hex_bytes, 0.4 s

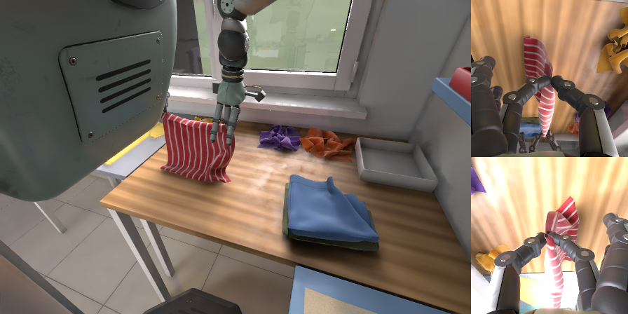R -28 308 597, -8 100 4, -35 1 -94, 0, tips 0 -11 146, 23 77 145, 0 5 148, -23 89 140. L -264 276 684, 10 99 -4, 36 0 93, 0, tips 0 11 145, 23 -78 145, 0 -5 147, -23 -77 145. Base. Camera 482, -3 58 82, 100 5 0

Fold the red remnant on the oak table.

82366B94E800800800FFF8008008008008008008008008008008008008289A0956800800800FFF800800800800800800800800800800800800800800800
